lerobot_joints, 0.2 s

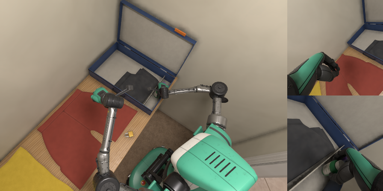R joints 110 65 -117 113 52 -85 111, 503 -346 82, 1 -1 -100, 55 -84 1, 36, tips 14 20 124, 23 70 125, 6 71 126, -10 43 56, -22 42 50. L joints 124 28 -84 76 82 -86 45, 597 85 415, 1 -1 -100, -100 7 -1, 0, tips 15 -42 124, 23 -51 125, 6 -50 125, -10 -41 60, -21 -41 54. Torso joints 235. Base. Camera 274 291 1265, 21 -40 -89, -71 -69 14
{"right_j1.pos": 109.9, "right_j2.pos": 65.2, "right_j3.pos": -116.8, "right_j4.pos": 113.1, "right_j5.pos": 51.8, "right_j6.pos": -84.8, "right_j7.pos": 111.0, "right_grip.pos": 38, "right_thumb_x.pos": 14.2, "right_thumb_y.pos": 19.7, "right_thumb_z.pos": 124.4, "right_index_x.pos": 23.4, "right_index_y.pos": 70.2, "right_index_z.pos": 125.2, "right_middle_x.pos": 5.8, "right_middle_y.pos": 71.4, "right_middle_z.pos": 125.5, "right_ring_x.pos": -10.5, "right_ring_y.pos": 43.0, "right_ring_z.pos": 55.7, "right_little_x.pos": -21.9, "right_little_y.pos": 41.8, "right_little_z.pos": 50.5, "left_j1.pos": 123.7, "left_j2.pos": 27.9, "left_j3.pos": -83.7, "left_j4.pos": 76.3, "left_j5.pos": 81.6, "left_j6.pos": -86.5, "left_j7.pos": 45.0, "left_grip.pos": 0, "left_thumb_x.pos": 15.0, "left_thumb_y.pos": -42.2, "left_thumb_z.pos": 123.9, "left_index_x.pos": 23.4, "left_index_y.pos": -51.0, "left_index_z.pos": 125.1, "left_middle_x.pos": 5.7, "left_middle_y.pos": -50.0, "left_middle_z.pos": 125.0, "left_ring_x.pos": -10.0, "left_ring_y.pos": -41.2, "left_ring_z.pos": 60.1, "left_little_x.pos": -21.3, "left_little_y.pos": -40.7, "left_little_z.pos": 54.3, "t1.pos": 234.7, "forward.pos": 0.0, "left.pos": 0.0, "turn_left.pos": 0.0}

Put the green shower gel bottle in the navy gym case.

{"right_j1.pos": 109.7, "right_j2.pos": 65.1, "right_j3.pos": -116.9, "right_j4.pos": 113.0, "right_j5.pos": 51.8, "right_j6.pos": -84.7, "right_j7.pos": 111.1, "right_grip.pos": 24, "right_thumb_x.pos": 14.8, "right_thumb_y.pos": 19.1, "right_thumb_z.pos": 124.4, "right_index_x.pos": 23.5, "right_index_y.pos": 70.2, "right_index_z.pos": 125.2, "right_middle_x.pos": 5.8, "right_middle_y.pos": 71.4, "right_middle_z.pos": 125.5, "right_ring_x.pos": -10.7, "right_ring_y.pos": 43.3, "right_ring_z.pos": 55.6, "right_little_x.pos": -21.1, "right_little_y.pos": 41.0, "right_little_z.pos": 51.1, "left_j1.pos": 123.7, "left_j2.pos": 27.9, "left_j3.pos": -83.7, "left_j4.pos": 76.3, "left_j5.pos": 81.6, "left_j6.pos": -86.5, "left_j7.pos": 45.0, "left_grip.pos": 1, "left_thumb_x.pos": 15.2, "left_thumb_y.pos": -46.0, "left_thumb_z.pos": 122.8, "left_index_x.pos": 23.4, "left_index_y.pos": -49.7, "left_index_z.pos": 124.8, "left_middle_x.pos": 6.1, "left_middle_y.pos": -48.4, "left_middle_z.pos": 124.7, "left_ring_x.pos": -10.2, "left_ring_y.pos": -41.4, "left_ring_z.pos": 59.7, "left_little_x.pos": -20.6, "left_little_y.pos": -40.4, "left_little_z.pos": 54.6, "t1.pos": 234.6, "forward.pos": 0.0, "left.pos": 0.0, "turn_left.pos": 0.0}
